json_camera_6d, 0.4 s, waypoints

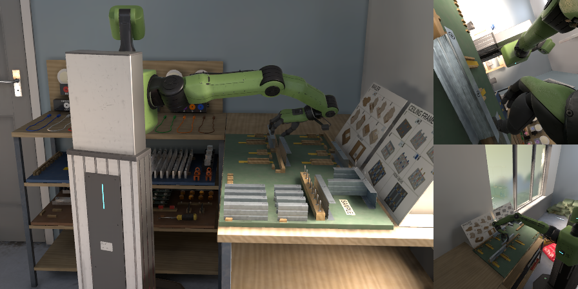R 246 -49 1901, -44 59 68, -90 -28 -34, 34, tips 15 22 124, 24 71 125, 6 71 125, -10 41 66. Base. Camera 579, 0 -96 -28
{"arm": {"position": [0.246, -0.049, 1.901], "rotation": [0.007, 0.755, -0.655, -0.898, -0.284, -0.336], "gripper": 0.034, "thumb": [0.015, 0.022, 0.124], "index": [0.024, 0.071, 0.125], "middle": [0.006, 0.071, 0.125], "ring": [-0.010, 0.041, 0.066]}, "base": [0.000, 0.000, 0.000]}

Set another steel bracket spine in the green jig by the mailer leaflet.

{"arm": {"position": [0.245, -0.049, 1.903], "rotation": [0.016, 0.755, -0.655, -0.898, -0.277, -0.341], "gripper": 0.034, "thumb": [0.015, 0.021, 0.124], "index": [0.023, 0.070, 0.126], "middle": [0.006, 0.071, 0.125], "ring": [-0.010, 0.041, 0.066]}, "base": [0.007, 0.000, -0.138]}
